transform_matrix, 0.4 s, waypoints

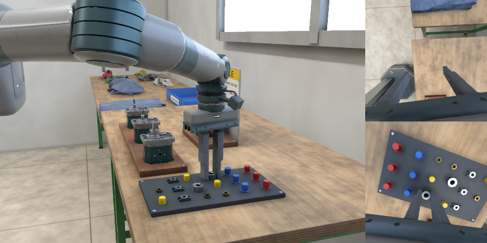R 596 -346 27, 0 1 -100, -98 -19 0, 24. L 449 492 214, 0 1 -100, 99 10 0, 95. Base. Camera 310 -1114 368, 26 93 -25, 96 -27 -1
right matrix: 0.188 -0.982 0.003 0.596 -0.982 -0.188 0.009 -0.346 -0.008 -0.004 -1.000 0.027; gripper: 0.024
left matrix: -0.102 0.995 -0.002 0.449 0.995 0.102 0.009 0.492 0.009 -0.001 -1.000 0.214; gripper: 0.095
base: 0.000 0.000 0.000

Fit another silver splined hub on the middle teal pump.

right matrix: 0.188 -0.982 -0.004 0.596 -0.982 -0.188 0.008 -0.346 -0.008 0.003 -1.000 0.067; gripper: 0.000
